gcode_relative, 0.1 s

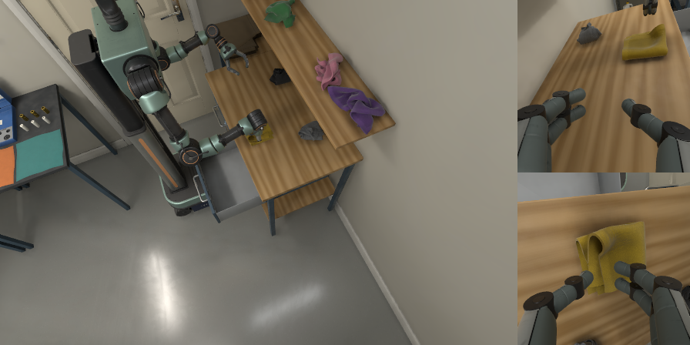R 445 -290 897, 5 37 -93, 8 92 37, 25, tips 0 -22 146, 12 21 147, -12 21 147. L 509 79 960, 35 -74 -57, -92 -17 -34, 44, tips 0 31 145, 12 -30 147, -12 -30 146. Base. Camera 226 -1108 2148, 11 43 -90, 93 -36 -6

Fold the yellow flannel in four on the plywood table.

T1 G91 G1 X4.7 Y6.9 Z-5.8 A-2.5 B0.1 C1.6 S30.6
T1 M100 (thumb) 0.0 -4.0 -0.1
T1 M100 (index) 0.0 4.1 -0.1
T1 M100 (middle) 0.0 2.9 0.0
T2 G91 G1 X-0.3 Y-0.5 Z0.2 A0.0 B0.0 C0.0 S44.4
